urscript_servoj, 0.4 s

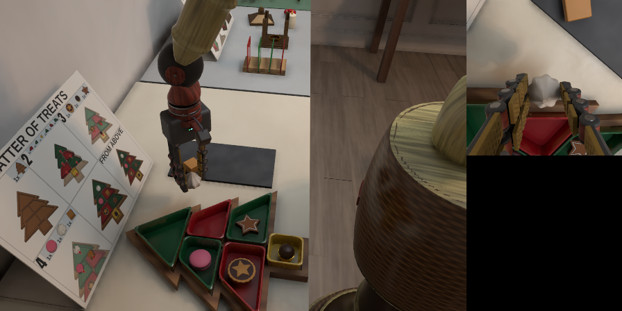R joints -14 30 28 96 -1 27 50, 564 130 870, 0 -1 -100, -57 -82 1, 39. Torso joints 292. Camera 226 685 1481, 30 -70 -65, -92 -40 1
servoj([-0.2436, 0.5229, 0.4807, 1.6738, -0.0225, 0.4657, 0.8669])
rq_move(180)
set_torso([0.292])

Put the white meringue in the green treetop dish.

servoj([-0.4259, 0.6016, 0.4543, 1.5682, 0.0004, 0.5183, 0.8671])
rq_move(185)
